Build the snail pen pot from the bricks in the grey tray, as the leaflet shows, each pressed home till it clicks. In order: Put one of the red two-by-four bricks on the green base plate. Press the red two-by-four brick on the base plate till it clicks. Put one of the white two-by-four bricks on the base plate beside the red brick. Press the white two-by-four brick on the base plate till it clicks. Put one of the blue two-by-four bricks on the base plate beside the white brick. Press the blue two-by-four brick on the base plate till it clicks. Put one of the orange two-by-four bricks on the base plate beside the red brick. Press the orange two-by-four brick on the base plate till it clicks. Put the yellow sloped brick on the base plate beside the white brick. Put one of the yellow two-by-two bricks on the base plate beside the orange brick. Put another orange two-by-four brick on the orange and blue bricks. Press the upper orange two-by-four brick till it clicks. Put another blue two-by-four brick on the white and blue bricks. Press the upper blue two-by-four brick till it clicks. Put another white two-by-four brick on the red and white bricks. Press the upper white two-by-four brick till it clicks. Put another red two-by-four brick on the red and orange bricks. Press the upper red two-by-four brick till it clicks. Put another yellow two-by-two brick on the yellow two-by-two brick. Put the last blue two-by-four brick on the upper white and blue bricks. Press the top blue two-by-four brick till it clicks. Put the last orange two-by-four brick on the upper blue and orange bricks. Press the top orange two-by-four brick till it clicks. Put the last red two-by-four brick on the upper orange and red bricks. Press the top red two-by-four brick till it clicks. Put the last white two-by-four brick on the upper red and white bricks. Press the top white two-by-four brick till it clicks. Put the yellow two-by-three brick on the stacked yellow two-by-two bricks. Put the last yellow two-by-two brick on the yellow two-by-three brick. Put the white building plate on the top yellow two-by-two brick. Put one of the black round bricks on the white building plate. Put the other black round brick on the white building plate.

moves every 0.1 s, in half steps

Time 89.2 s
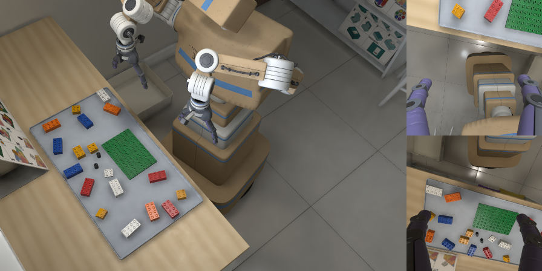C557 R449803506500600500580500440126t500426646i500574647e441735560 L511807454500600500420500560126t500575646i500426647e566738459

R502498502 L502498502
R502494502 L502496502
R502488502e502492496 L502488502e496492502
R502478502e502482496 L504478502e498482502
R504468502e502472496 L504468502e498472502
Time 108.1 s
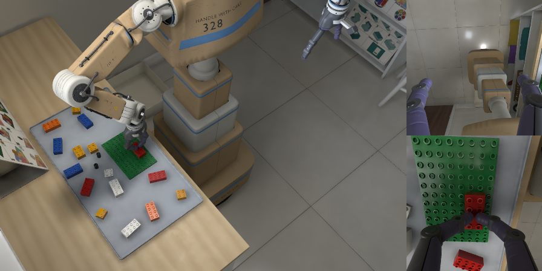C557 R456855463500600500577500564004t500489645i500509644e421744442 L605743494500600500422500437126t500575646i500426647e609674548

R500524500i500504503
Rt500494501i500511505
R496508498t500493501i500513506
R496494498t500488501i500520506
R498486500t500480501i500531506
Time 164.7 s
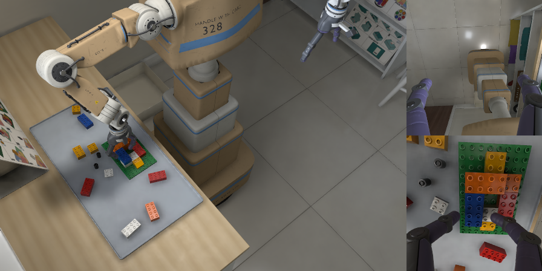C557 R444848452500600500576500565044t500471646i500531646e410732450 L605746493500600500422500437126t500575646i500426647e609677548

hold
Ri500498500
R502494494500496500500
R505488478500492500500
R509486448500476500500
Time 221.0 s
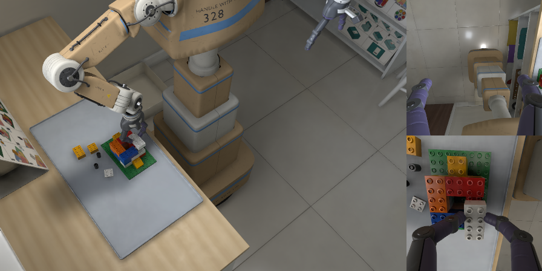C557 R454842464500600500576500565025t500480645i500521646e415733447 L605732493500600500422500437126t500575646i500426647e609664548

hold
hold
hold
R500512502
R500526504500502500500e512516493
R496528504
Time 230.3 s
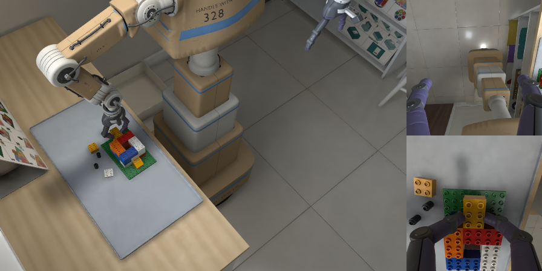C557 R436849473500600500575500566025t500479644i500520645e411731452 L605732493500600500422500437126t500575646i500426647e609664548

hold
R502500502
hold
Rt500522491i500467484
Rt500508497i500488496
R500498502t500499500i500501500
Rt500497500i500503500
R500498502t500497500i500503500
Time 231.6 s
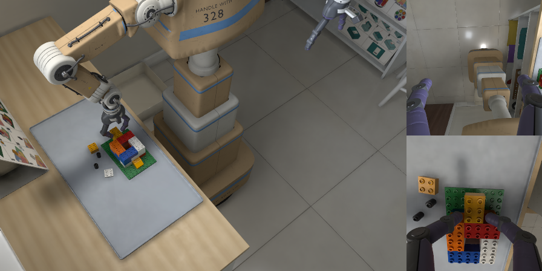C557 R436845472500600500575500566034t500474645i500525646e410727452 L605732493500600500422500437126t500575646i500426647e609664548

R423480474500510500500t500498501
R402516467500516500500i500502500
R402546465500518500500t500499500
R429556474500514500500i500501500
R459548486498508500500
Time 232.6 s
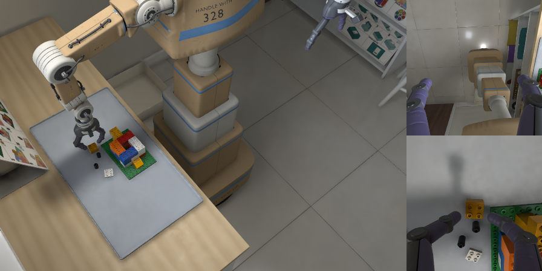C557 R413854463500600500583500555039t500472646i500528646e409729453 L605732493500600500422500437126t500575646i500426647e609664548

hold
hold
R500514504
R500530504500502500500
R500530504
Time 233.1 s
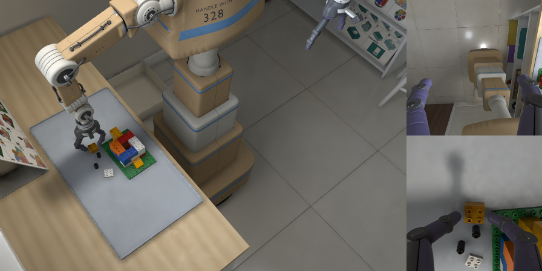C557 R413859464500600500584500554039t500472646i500528646e410732453 L605732493500600500422500437126t500575646i500426647e609664548

R500516502t500504500i500495500
hold
R502496502
Rt500504500i500495500
R500492502i500495500
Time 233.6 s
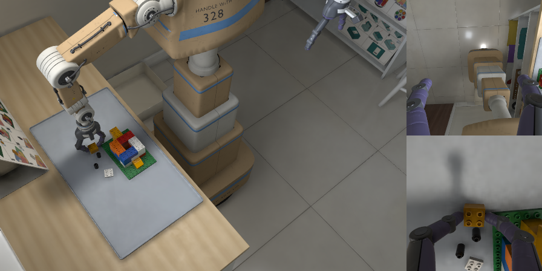C557 R413860464500600500584500554030t500477646i500523647e411734453 L605732493500600500422500437126t500575646i500426647e609664548

R500476502t500501500i500499500
R504454504t500510497i500484494
R519430513500496500500t500522491i500468484
R541416524500492500500t500531485i500457474
R570416540500486500500i500459476
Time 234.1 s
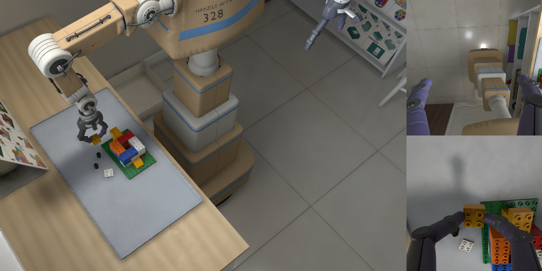C557 R418845467499600500582501557025t500479645i500520645e408722453 L605732493500600500422500437126t500575646i500426647e609664548

R590432551500482498500t500530485i500458476
R584454546500484498500
R560476535500490498500
R533490520
hold
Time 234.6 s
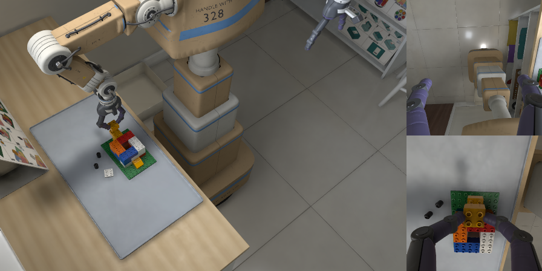C557 R434837475500600500576500565025t500479645i500520645e408720453 L605732493500600500422500437126t500575646i500426647e609664548

hold
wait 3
R502498504
hold
hold
hold
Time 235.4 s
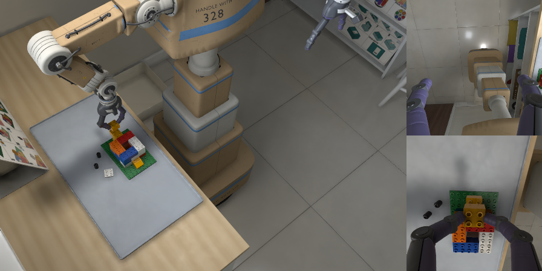C557 R434837475500600500576500565025t500479645i500520645e408720453 L605732493500600500422500437126t500575646i500426647e609664548

R500512504
R500526504
R500528504
R500520504
R500516504
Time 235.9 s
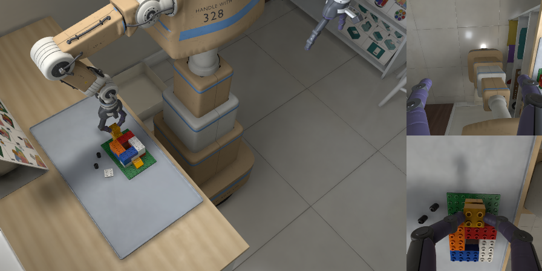C557 R434843476500600500576499565025t500479645i500520645e409725452 L605732493500600500422500437126t500575646i500426647e609664548

R500514502
R500514502
R502514502
R502512502
hold
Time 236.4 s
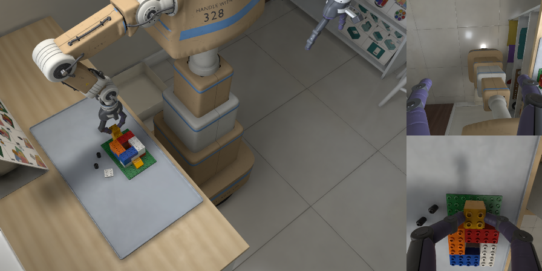C557 R434845475500600500576500565025t500480644i500521645e409727452 L605732494500600500422500437126t500575646i500426647e609664548

R502504502
R502498502
hold
hold
hold
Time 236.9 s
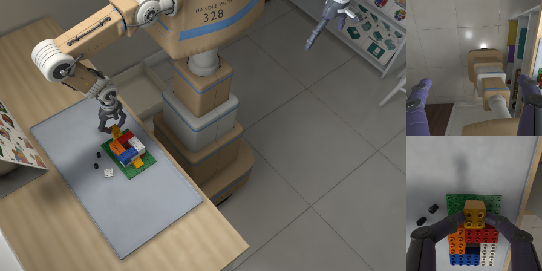C557 R434845475500600500576500565025t500480644i500521645e409727452 L605732493500600500422500437126t500575646i500426647e609664548

hold
R502498502t500522491i500466484
Rt500508497i500487496
Rt500499500i500501500
R500498502t500497500i500503500
R500496502t500497500i500504500
R500492502
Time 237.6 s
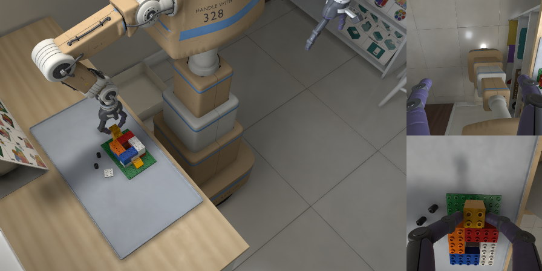C557 R434844475500600500576499565031t500476645i500524646e409727452 L605732493500600500422500437126t500575646i500426647e609664548

R500474502
R500458496t500504501i500495501
R498462462500510500500t500501501i500497500
R494480420500522500500t500511497i500482494
R488500383500538500500t500504500i500495500
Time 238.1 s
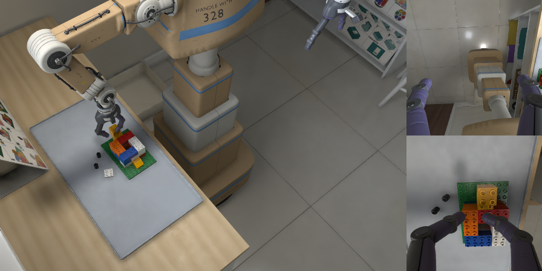C557 R433838464500600500582500557018t500481644i500516644e408718452 L605732494500600500422500437126t500575646i500426647e609664548

R486520373500548502500t500503501
R488544377500550502500t500500502i500502503
R491560393500546500500t500506498i500491497
R493564434500532500500t500518492i500474488
R497554474t500504499i500494498
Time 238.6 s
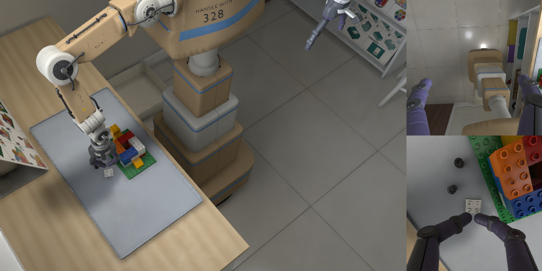C557 R431851439500600501597499524000t500491642i500504641e412727449 L605732493500600500422500437126t500575646i500426647e609664548

R500532494498504502500t500495503i500509504
hold
hold
hold
R500516504i500501500
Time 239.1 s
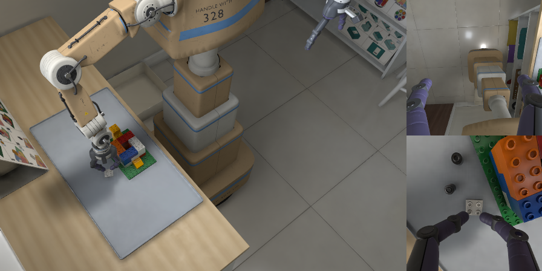C557 R431854438500600500597500523016t500484646i500516647e413731449 L605732493500600500422500437126t500575646i500426647e609664548

R500532504
R500528504
R500514502t500505500i500495500
hold
Rt500505500
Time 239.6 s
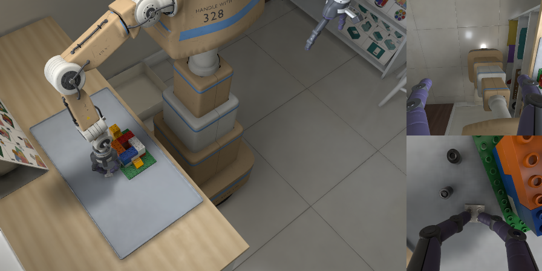C557 R431860438500600500597500523009t500487646i500513647e415737449 L605732493500600500422500437126t500575646i500426647e609664548

Rt500505500i500495500
Rt500506500i500499500
Rt500506500
Rt500506497i500490496
Rt500517491i500473486
Rt500526483i500459473
Rt500530479i500455467
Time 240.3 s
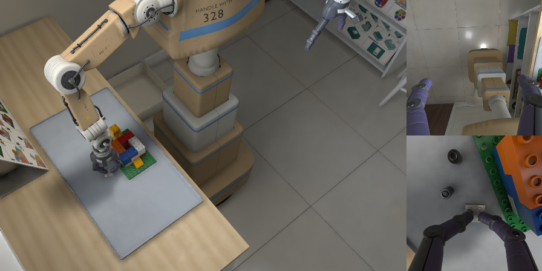C557 R430860438500600500597500523006t500491647i500513647e415736449 L605732493500600500422500437126t500575646i500426647e609664548

R502496502
R502482502t500530480
R500464502
R500450504
R500446506500502500500
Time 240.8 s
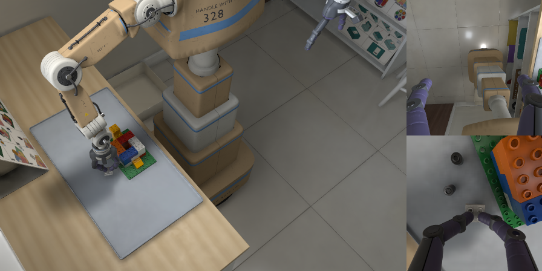C557 R431854438500600500597500523006t500491646i500513648e413731449 L605732493500600500422500437126t500575646i500426647e609664548

R501442514500508500500
R503440524500518500500
R504448538500530500500
R503458550500542498500
R505468558500550498500
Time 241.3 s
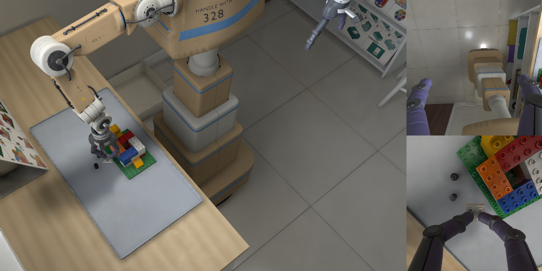C557 R431841445500600500600500503006t500491646i500513648e410719451 L605732493500600500422500437126t500575646i500426647e609664548

R505472562500556500500
R505478560500556500500
R505480562500558500500
R505482562500558500500
R507482564500558498500
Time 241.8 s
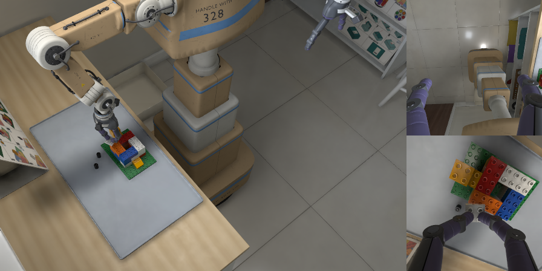C557 R432836461499600499588500453006t500491646i500513648e408714452 L605732493500600500422500437126t500575646i500426647e609664548

R507482564500552498500
R507482564500544500500
R505486554500532500500
R504490540500520500500
R501494524500510498500
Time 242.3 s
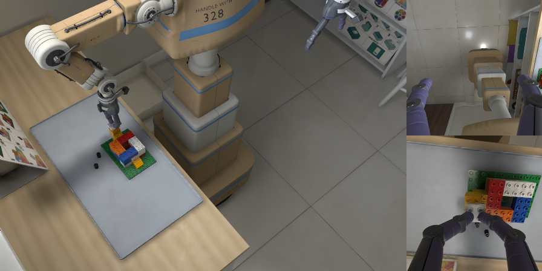C557 R434832475499600500567500425006t500491646i500513648e408715453 L605732493500600500422500437126t500575646i500426647e609664548

hold
R500498502500500500500
hold
hold
R502510504
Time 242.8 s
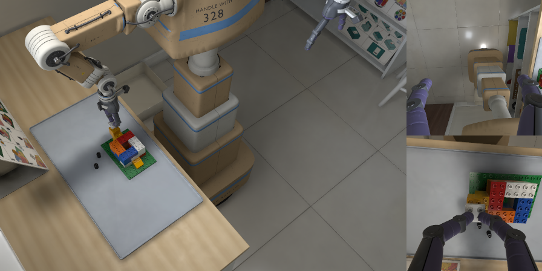C557 R434832476500600500565500424006t500491646i500513648e408715453 L605732493500600500422500437126t500575646i500426647e609664548

R500522504
R500524504
R500518504
R500516504
R500514502
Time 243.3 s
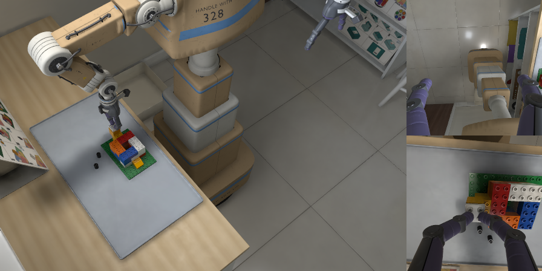C557 R434838476500600500566500424006t500491646i500513648e408721453 L605732493500600500422500437126t500575646i500426647e609664548

R500516502
R502518502
hold
hold
R500506502
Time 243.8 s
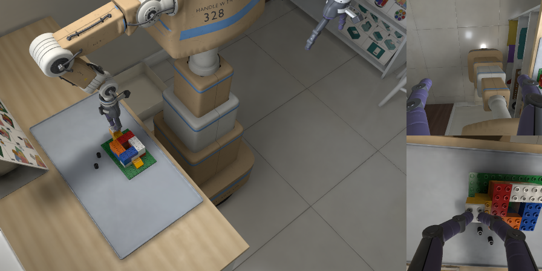C557 R434839476500600500565500424006t500491646i500513647e408722453 L605732494500600500422500437126t500575646i500426647e609664548

R500502502
R500500502
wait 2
Rt500528483i500459472
R500498502t500515491i500474486
Rt500499498i500495497
Rt500493500i500503499
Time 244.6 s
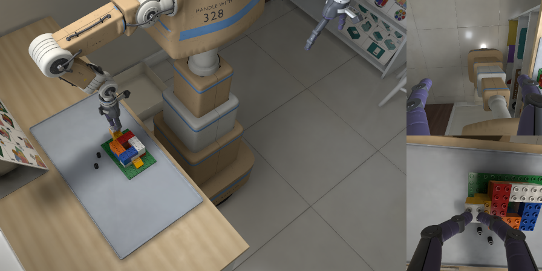C557 R434839475500600500565500424007t500489645i500512646e408722452 L605732493500600500422500437126t500575646i500426647e609664548

R500496504t500493501i500504500
R500490504t500493501i500505500
R500472504t500497501i500503501
R498460498t500495500i500506500
R482474465500496500500
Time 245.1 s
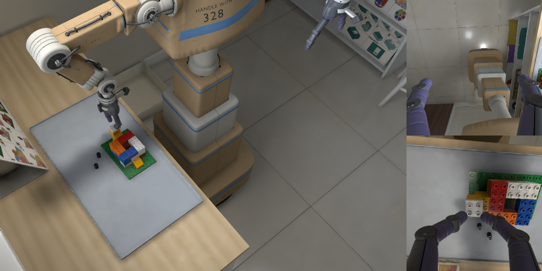C557 R433835475500600500566500424019t500482646i500517647e408718453 L605732493500600500422500437126t500575646i500426647e609664548

R465502430500490500500e494468508
R453530407500482500500
R451550403500476500500
R452566409500476500500
R460570420500478500500
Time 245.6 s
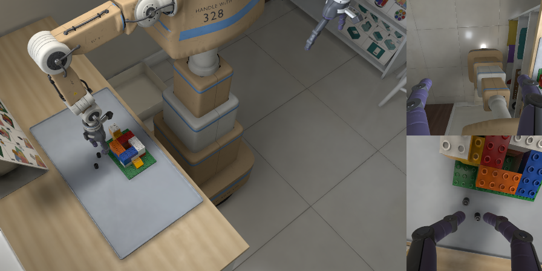C557 R422846451500600501578500437026t500478646i500521646e408719452 L604732493500600500422500437126t500575646i500426647e609664548

R471560444498484500500
R484544467498492502500
R493524488
R498506496
hold
hold
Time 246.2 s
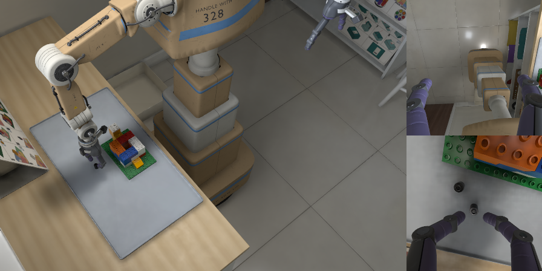C557 R418854444500600500581500442027t500478646i500521646e411728450 L605732493500600500422500437126t500575646i500426647e609663548

hold
R500514504
R500530504
R500530504
R500516502t500505500i500496500
